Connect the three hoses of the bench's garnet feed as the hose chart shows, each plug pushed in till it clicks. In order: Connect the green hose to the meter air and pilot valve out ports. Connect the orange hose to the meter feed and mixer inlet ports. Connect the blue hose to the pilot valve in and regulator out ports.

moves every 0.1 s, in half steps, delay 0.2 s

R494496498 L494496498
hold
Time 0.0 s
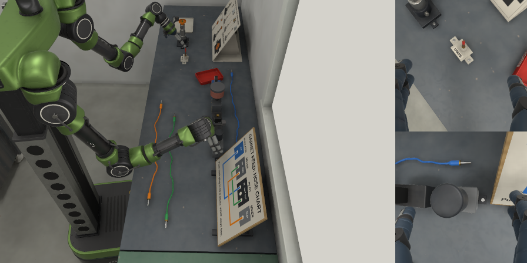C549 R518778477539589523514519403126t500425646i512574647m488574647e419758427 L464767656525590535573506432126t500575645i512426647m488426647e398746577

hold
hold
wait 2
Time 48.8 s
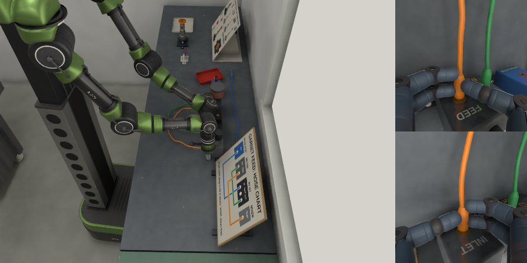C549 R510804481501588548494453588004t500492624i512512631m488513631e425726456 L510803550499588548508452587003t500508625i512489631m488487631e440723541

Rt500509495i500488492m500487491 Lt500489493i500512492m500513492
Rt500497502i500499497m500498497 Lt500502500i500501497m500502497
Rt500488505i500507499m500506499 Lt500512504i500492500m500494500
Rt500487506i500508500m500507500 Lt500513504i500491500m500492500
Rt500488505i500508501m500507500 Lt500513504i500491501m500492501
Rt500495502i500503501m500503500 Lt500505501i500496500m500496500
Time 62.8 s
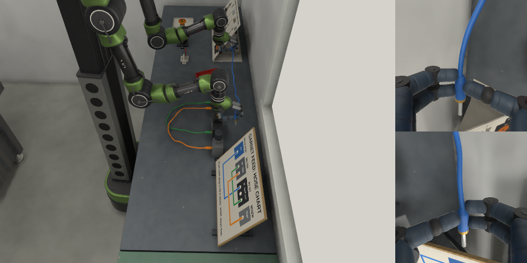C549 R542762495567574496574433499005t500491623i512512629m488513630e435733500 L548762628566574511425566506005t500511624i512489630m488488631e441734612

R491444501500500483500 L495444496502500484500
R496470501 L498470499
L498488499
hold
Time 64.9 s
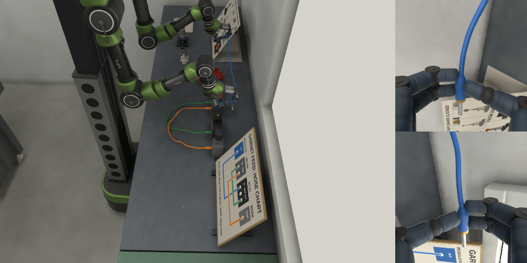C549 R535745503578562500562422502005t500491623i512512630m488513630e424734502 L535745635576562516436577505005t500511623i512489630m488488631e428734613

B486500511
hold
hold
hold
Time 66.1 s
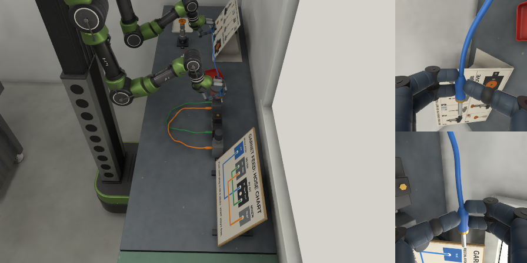C549 R525744511579561504561421506005t500491623i512512630m488513630e415734505 L518744643576562520437577501005t500511623i512489630m488488631e412734616

hold
hold
hold
hold
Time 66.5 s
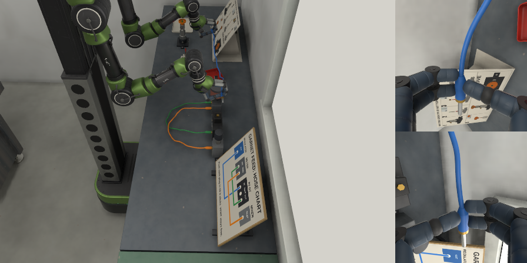C549 R526744511579562504561421506005t500491623i512512630m488513630e415734505 L519744643576562520437577501005t500511623i512489630m488488631e412734616

hold
hold
hold
hold
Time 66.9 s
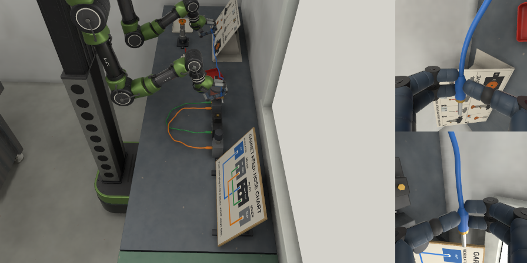C549 R526745511579562504561421506005t500491623i512512630m488513630e415734505 L519745643576562520437577501005t500511623i512489630m488488631e412734616

R482498491 L482498491
R466498483499500497500 L466498482499500497500
R441498470494500498500 L442498466499504497500
R422498462490500499500 L423498455498506499500
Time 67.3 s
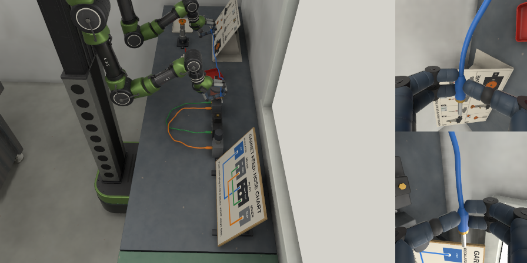C549 R525744510579562504561421506005t500491623i512512630m488513630e415734505 L518745642576562520437577501005t500511623i512489630m488488631e411734616

R420500467483496500500 L423500449504514501500
R432504482478488503500 L435502449511520506500
R451508500473480503500 L456506452518528509500
R466510513473476505500 L473510456522532510500
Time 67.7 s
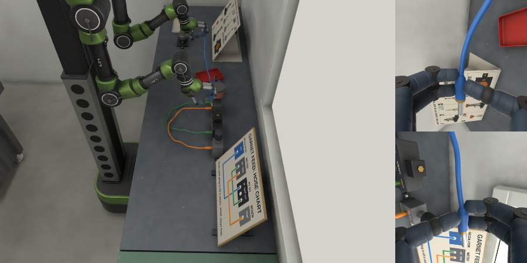C549 R512744504579561501561421512005t500491623i512512630m488513630e403734504 L505745634577562516437577505005t500511623i512489630m488488631e398734613

R472510520472472507500 L479512457526536511500
R474508520472472507500 L481510457526536509500
R472508520472470507500 L479508458526536511500
R470508519472470507500 L477506458524536511500
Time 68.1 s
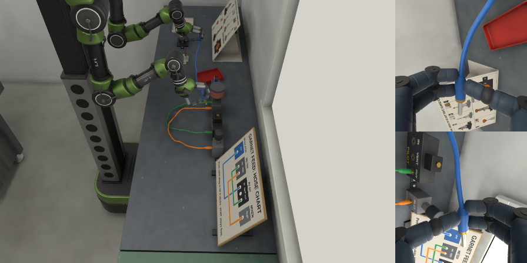C549 R505746506577564503559427535005t500491623i512512630m488513630e396734503 L500746626575565510435571529005t500511623i512489630m488488631e391733614

R470508519471470509500 L479506458524536511500
R472508520473470510500 L479508457524538511500
R474510520473470510500 L481510457524538511500
R474510518475470510500 L481508457523538513500
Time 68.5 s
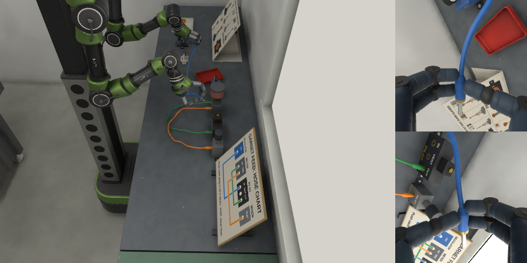C549 R500748510572569505552440561005t500491623i512512630m488513630e392734501 L496748617572570502442558557005t500511623i512489630m488488631e388733617

R474508518475468510500 L481508459523538513500
R472508518475468510500 L481508459522538510500
R472508520475468510500 L481508459522538510500
R472508520478468509500 L479508458521538507500
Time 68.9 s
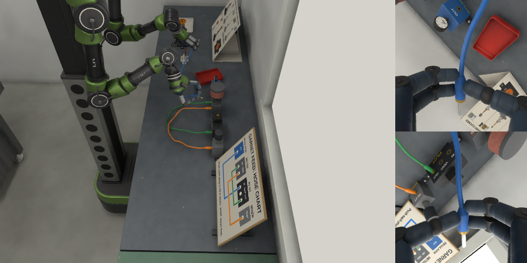C549 R496750513567574507543453577005t500491623i512512630m488513630e390733500 L493750610567575497452546575005t500510623i512489630m488488631e388733619

R474508520478466507500 L479508457521540507500
R474508518479466505500 L479508457520540505500
R472508520478466503500 L481508459520540505500
R472508520478466501500 L481508459520540503500
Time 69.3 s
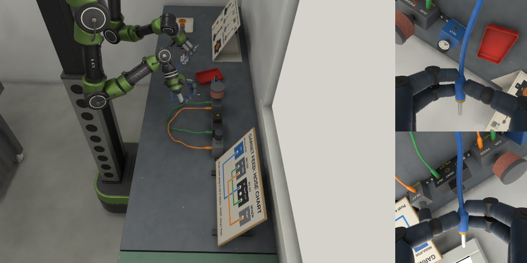C549 R491752517561578510528467590005t500491623i512512630m488513630e387733498 L490752602561579492471532590005t500510623i512489630m488488631e387732622

R472508518479466499500 L481508459519540500500
R475508517482468498500 L482508462517538500500
R478508513485474499500 L483508471513530500500
R486506510492482499500 L488506479509522499500
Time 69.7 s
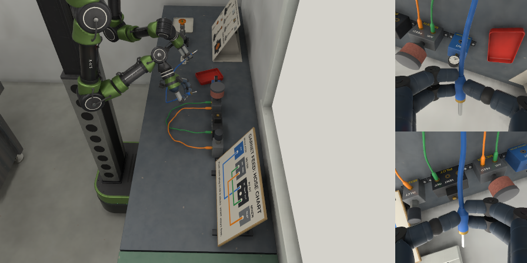C549 R486753520559580512508480598005t500491623i512512630m488513630e383732493 L487753594557581487494520598005t500510623i512489630m488488631e386732625

R492502506 L493502489
R497500503498496499500
hold
hold
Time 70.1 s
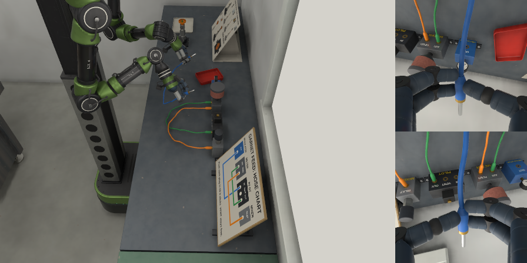C549 R484754522558581514497485599005t500491623i512512630m488513630e380730490 L485754590556582484506515599005t500510623i512489630m488488631e385731628

R502512501502500505500 L503512499496502505500
R508530503505498510500 L508530496494502511500
R518558504506496519500 L517558493487504519500
R525582507507494528500 L524582492482508527500
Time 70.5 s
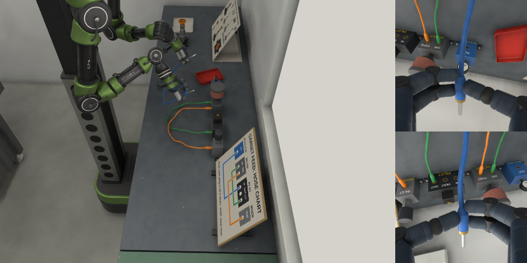C549 R484756522556581514497485599005t500491623i512512630m488513630e380730490 L485756590554582483507516598005t500510623i512489630m488488631e385731628

R531598509509494535500t500515491i500483490m500482490 L531598492477510534500
R533606510512494538500 L533606491476510536500
R533610510512494538500 L534610489475508535500
R533608510512494538500 L532610488475510535500
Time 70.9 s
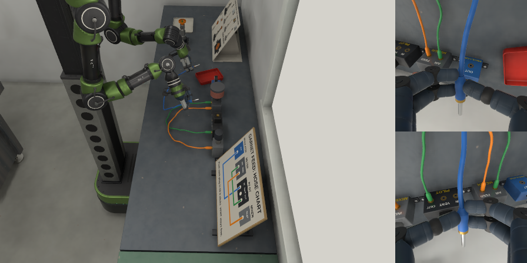C549 R488771524540589520497480598005t500491624i512512630m488513630e386733496 L490771588538588471507529596005t500510623i512489630m488488631e388733622

R531602509511492536500 L531602490479510535500
R530592506509492535500 L528592493484514533500
R526580503506490532500 L527578495490516528500
R523564500503490529500 L522564497495516526500
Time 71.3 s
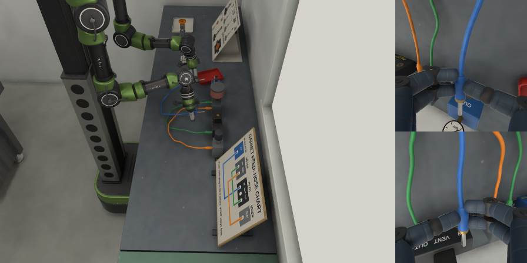C549 R495793526514595528498472596004t500491624i512512630m488513631e403734504 L496793586513588454505545589005t500510623i512489630m488488631e404734615

R517546500501492522500 L518544498500514519500
R511528500499494515500 L511528500500512511500
R504512499 L504512499501506504500
hold
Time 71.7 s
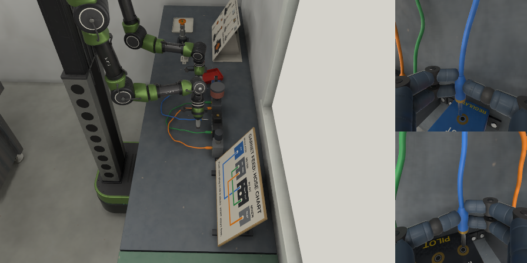C549 R498803526499595530498470595004t500491624i512512630m488513631e414734506 L500802585498588452507548587005t500510623i512489630m488488631e414734613

hold
hold
hold
hold
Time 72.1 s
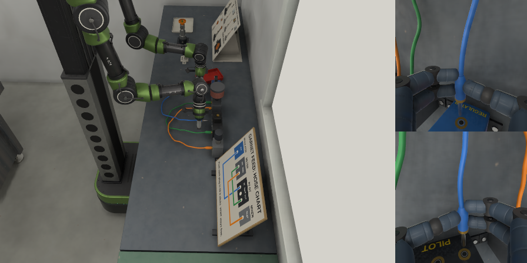C549 R498804526497596529498471596004t500491624i512512630m488513631e416734507 L500803585496588452507548587005t500510623i512489630m488488631e416734612

L497500501
R502498501 L501500503502500501500
R509498499 L508500503
R517498500502500501500 L516498502
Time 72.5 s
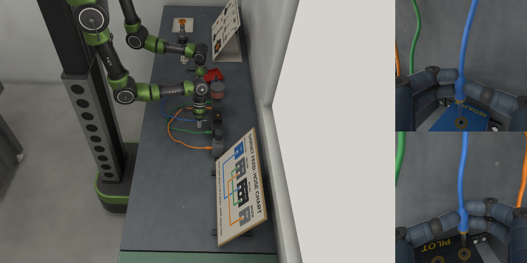C549 R499804526497596529498471596004t500491624i512512630m488513631e416733507 L500804585496588452507548587005t500510623i512489630m488488631e417734612

R523498500 L523500502
R526498499 L527500501
R526498499 L528498499
R528498499 L528498499
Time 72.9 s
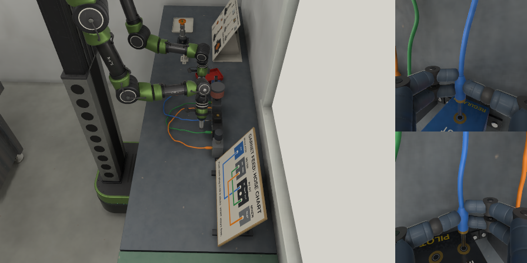C549 R502804526497595530498470595004t500491624i512512630m488513631e419733508 L503804586496588453507548588005t500510623i512489630m488488631e419733612

R528498499 L528498499500500500500
R532496499 L532498499
R539498499 L539498499
R540498500 L541498498
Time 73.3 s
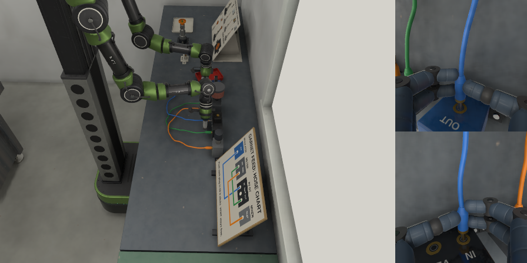C549 R507804526497595530498470595004t500491624i512512630m488513631e424732508 L508804586495588453507548588005t500510623i512489630m488488631e424732611

R545496499t500516490i500482488m500481488 L546496497
R539500499499500497500 L539500499501500498500
R528500499500500494500 L528500499500500494500t500485491i500517489m500519488
R519500500499500491500 L522500499
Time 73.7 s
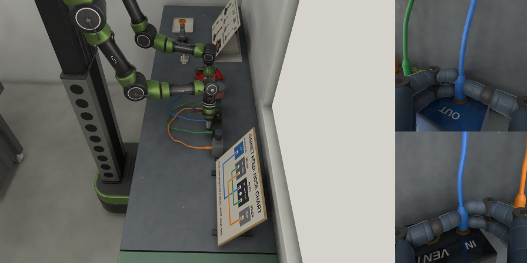C549 R510804526496595530498470595004t500492624i512512631m488513631e429731509 L511804586495588453507548588005t500510623i512489630m488488631e430731610

R511500500 L513500498
R502500501 L503500499
R493500502 L494500498
R491500501 L492500499
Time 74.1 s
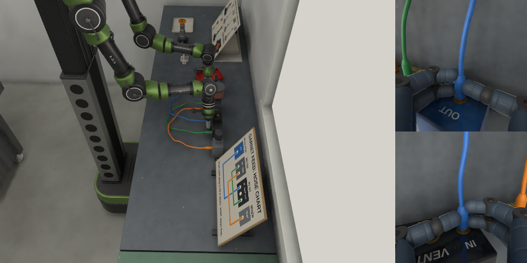C549 R510804526500596529496471596004t500492624i512512631m488513631e428731509 L511804586498588453509547588004t500510623i512489630m488488631e429731610

R491500501
hold
hold
Rt500515490 Lm500519488
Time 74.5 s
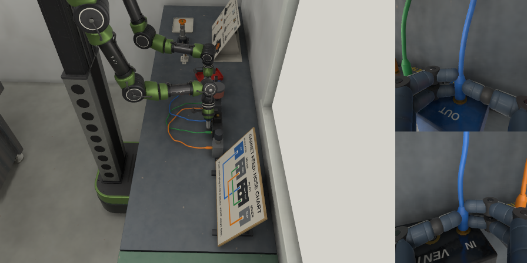C549 R510804526500596529496471596004t500492624i512512631m488513631e426732509 L511804586498588453508547588004t500510623i512489630m488488631e427732611

Rt500509495i500487492m500487492 Lt500491495i500512492m500513491
Rt500497502i500499497m500498497 Lt500502502i500500497m500501496
Rt500488505i500507499m500506499 Lt500510506i500492500m500493499
Rt500487505i500508500m500507499 Lt500511506i500491500m500492499
Rt500488505i500508501m500507500 Lt500511505i500492501m500492500
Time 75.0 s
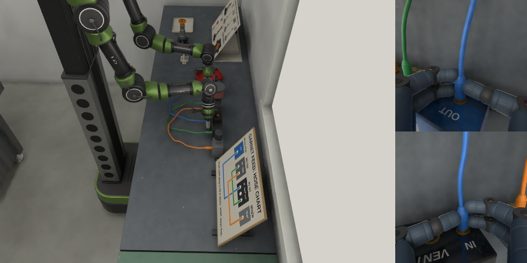C549 R510804526500596529496471596005t500491624i512512631m488514631e426732509 L511804586498588453508547588006t500511624i512488630m488487631e426732611

Rt500496502i500504501m500503501 L498500499t500504502i500497501m500496501
Ri500501500m500501500 Lt500501500m500499500
Lt500499499m500501500
Rt500501499m500499500 L497498501m500501500
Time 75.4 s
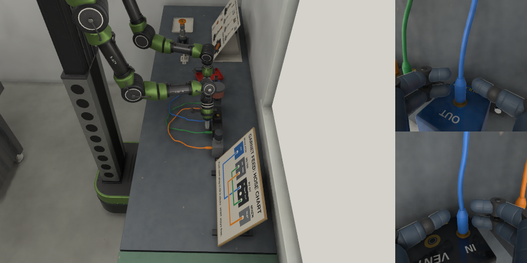C549 R509804526500596529496471596026t500477630i512520630m488521630e425732509 L510804586498588453508547588026t500522630i512480630m488479630e426732611

R496496501 L496494501
R490488499 L490486503
R484478496501500498500 L485478505501500498500
R480466497499502496500 L480468508502498494500
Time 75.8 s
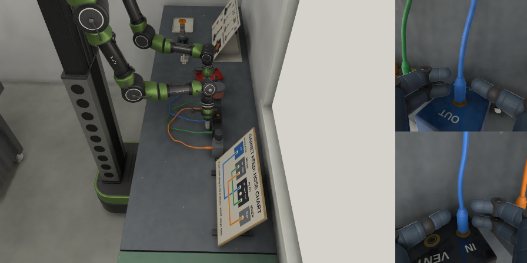C549 R509804526500596529496471596024t500479629i512520630m488520631e425732509 L510804586498588453508547588024t500521629i512480631m488480630e426732611

R475460498498502489500 L476460506507498487500
R475458499494502481500 L474458501511496481500
R472462501490504473500 L473460499515494471500
R472462501489504466500 L474462497517492466500
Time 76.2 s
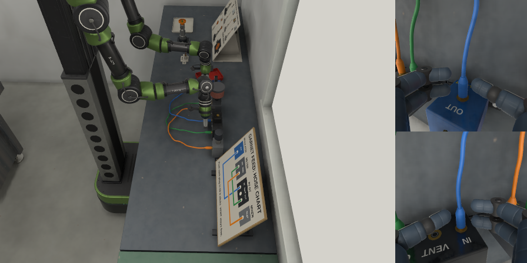C549 R507799525503596529496471596024t500479629i512520630m488520631e420733508 L508799587501589454509546589024t500521629i512480631m488480630e420733612

R473464503489506464500 L474462497519490464500
R473464503490506462500 L474462497520490462500
R475464504490506462500 L474462497520490462500
R473464503490504462500 L474464497518492462500
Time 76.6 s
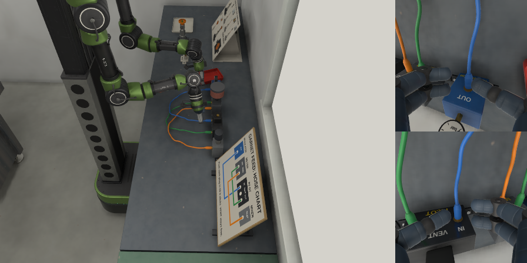C549 R502791525525594522494479598024t500479629i512520630m488520631e403734504 L503791587523591466513531594024t500521629i512480631m488480630e403734615

R472462501489504464500 L474460497517492464500
R463454495492504469500 L464454504515494469500
R453446489494504476500 L455446512513494475500
R439434480494504487500 L441436523509496486500
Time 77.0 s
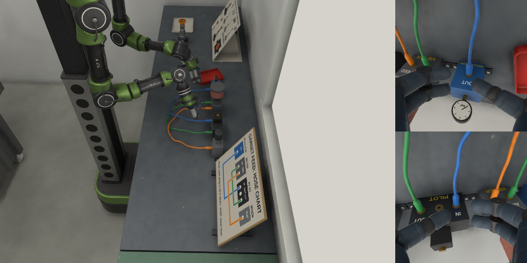C549 R498785525544588516493486599024t500479629i512520630m488520631e393734500 L499785587543587478513518597024t500521629i512480631m488480630e395734619

R427426472494502494500 L429426532506498494500
R422424468494502500500 L423422536504498499500
R425428467 L426426535504500501500
R441442475497500503500 L441442528503500503500
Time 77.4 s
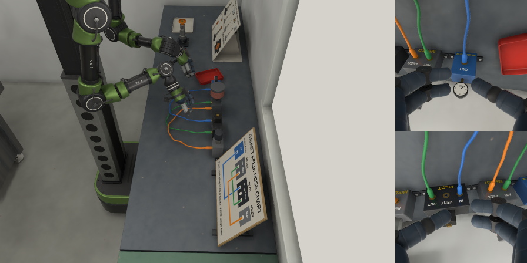C549 R487772521554584510494491599024t500479629i512520630m488520631e379730490 L488772591553584485512510599024t500521629i512480631m488480630e382731629

R460460481 L461462520
R480480491 L481480510
hold
R498498499
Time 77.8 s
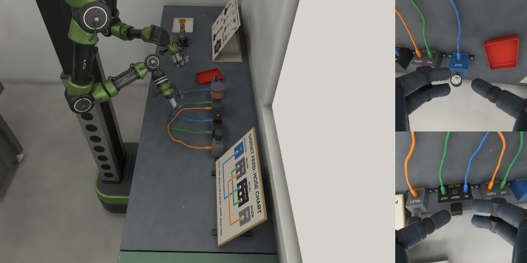C549 R477763517553584509494493600024t500479629i512520630m488520631e374728487 L478763595552584487512508599024t500521629i512480631m488480630e377728633

hold
hold
hold
hold
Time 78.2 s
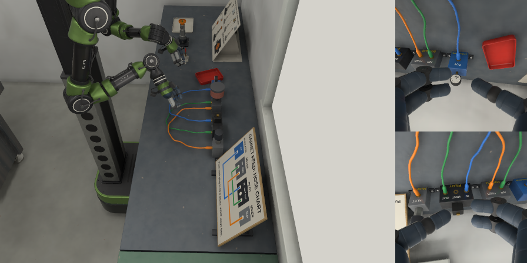C549 R476762516553585509494493600024t500479629i512520630m488520631e373728486 L478762596552584487512508599024t500521629i512480631m488480630e377728634

R500500500
hold
hold
hold
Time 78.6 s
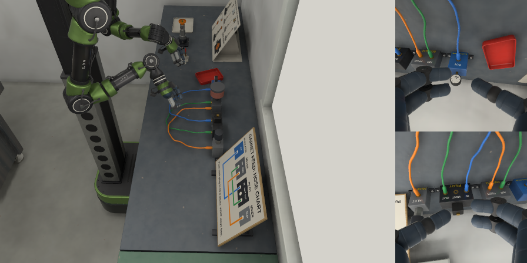C549 R476762516553585509494493600024t500479629i512520630m488520631e373728486 L478762596552584487512508599024t500521629i512480631m488480630e377728634

hold
hold
hold
hold
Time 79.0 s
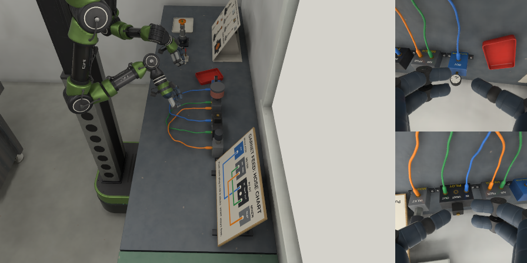C549 R476762516553585509494493600024t500479629i512520630m488520631e373728486 L478762596552584487512508599024t500521629i512480631m488480630e377728633

done
